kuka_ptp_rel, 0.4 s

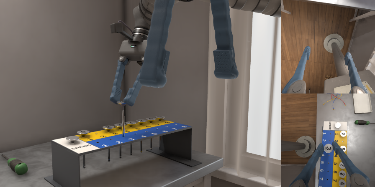R joints 104 -21 104 90 50 129 -4, 584 -309 212, 15 46 -87, 95 -31 0, 31. L joints 113 26 -85 122 -100 112 -148, 338 43 308, 0 0 -100, -48 -88 0, 124. Camera 270 425 336, 34 -93 -14, -94 -34 0

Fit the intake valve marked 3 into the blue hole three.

R: PTP_REL {A1 -5.31, A2 -0.13, A3 -0.09, A4 0.69, A5 6.45, A6 -2.53, A7 -0.54}
R: GRIP(21.2)
